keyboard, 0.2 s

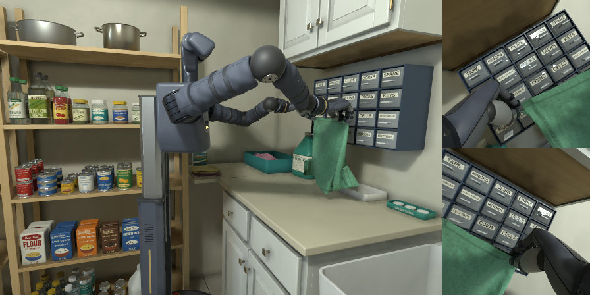R 490 20 1029, 61 69 39, 71 -69 12, 0, tips 15 39 126, 23 51 126, 4 50 126, -12 47 122, -28 49 109. L 451 18 1253, 70 71 -2, -71 70 -12, 0, tips 12 -44 123, 21 -49 125, 4 -51 126, -13 -47 122, -28 -49 109. Base. Camera 1286, 0 13 99, 100 -1 0

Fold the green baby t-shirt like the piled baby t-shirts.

-
